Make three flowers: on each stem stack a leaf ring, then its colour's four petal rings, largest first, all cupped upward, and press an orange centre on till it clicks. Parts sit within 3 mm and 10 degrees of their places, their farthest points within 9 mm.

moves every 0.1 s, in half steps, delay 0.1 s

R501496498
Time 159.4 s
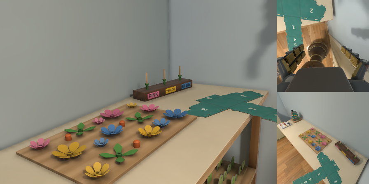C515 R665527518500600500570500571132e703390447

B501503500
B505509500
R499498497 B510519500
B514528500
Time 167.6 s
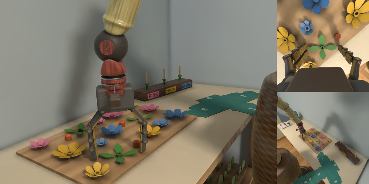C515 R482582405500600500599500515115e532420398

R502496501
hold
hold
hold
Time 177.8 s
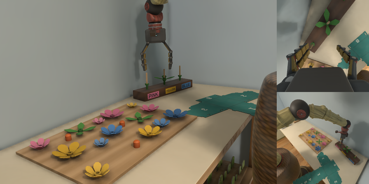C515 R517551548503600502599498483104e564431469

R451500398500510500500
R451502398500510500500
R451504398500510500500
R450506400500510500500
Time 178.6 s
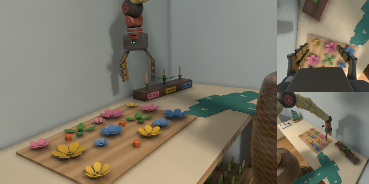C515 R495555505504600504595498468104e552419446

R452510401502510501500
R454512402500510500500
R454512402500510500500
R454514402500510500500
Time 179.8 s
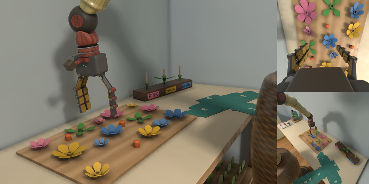C515 R463566440506600507584499447104e531422414

R454514402499510502500
R455514404499510502500
R459512413502510501500
R465510426502510501500
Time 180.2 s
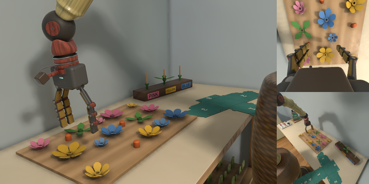C515 R452569419506599508580500440104e524427403

R476506448499508502500
R488502468499506502500
R496496486
R502496496
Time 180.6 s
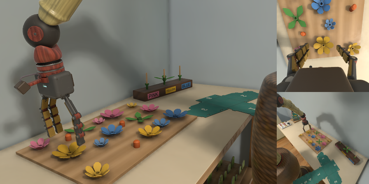C515 R447571409507599508577500436104e520431396

hold
hold
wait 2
R505496503
hold
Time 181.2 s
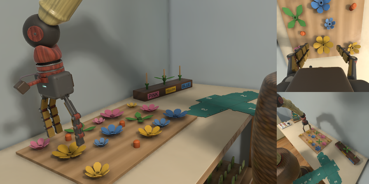C515 R447571409506599508577500436104e520431396

R505496503
hold
hold
R503514499
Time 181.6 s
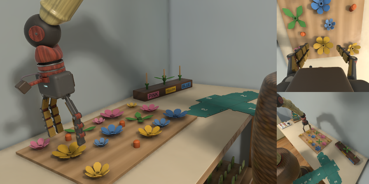C515 R447571410506599508577500436104e520430396

R504534497500498500500
R505544496
R501536498500500500481
R503518499500500500500
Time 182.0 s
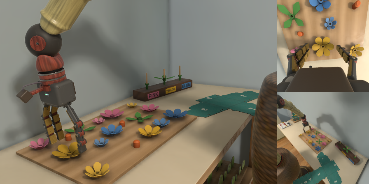C515 R447578409507599508577500436104e518435396

hold
R504490500
hold
R502492501
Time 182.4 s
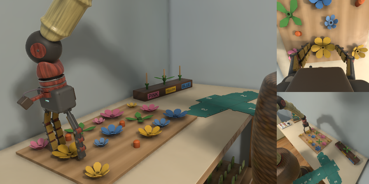C515 R447580409507599508577500436092e517436396

R502496501
R502498501
R503494499
R503486499
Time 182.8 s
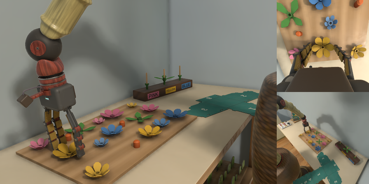C515 R447579409507599508577500436085e517436396

R503476499
R502468501
R504470500
R504480500
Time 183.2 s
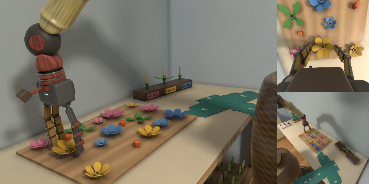C515 R447576409507599508577500436085e519433396

hold
hold
hold
R505486507
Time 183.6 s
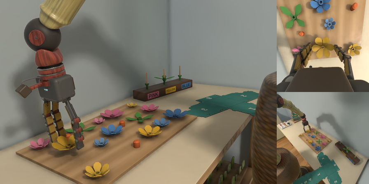C515 R447574409507599508577500436085e519432396

R513474518
R524464543500498500500
R536460568500496500500
R544458586500492500500
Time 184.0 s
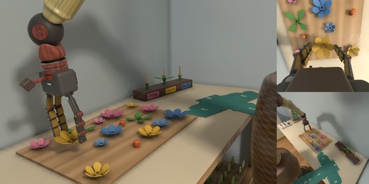C515 R450570414507599508578500437085e522428399

R548460595500490500500
R550462596500490500500
R548464595500490500500
R547466597501490498500
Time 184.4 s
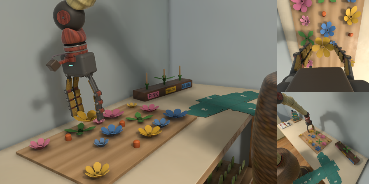C515 R459562433506600508582500442085e530420408

R549468598501490498500
R551470599503490499500
R551470599502490501500
R551472599500490500500
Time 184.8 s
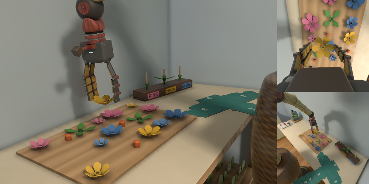C515 R469555455505599509586500448085e538416418

R551472599501490498500
R551476599501490498500
R549476598503490499500
R551478599502490501500
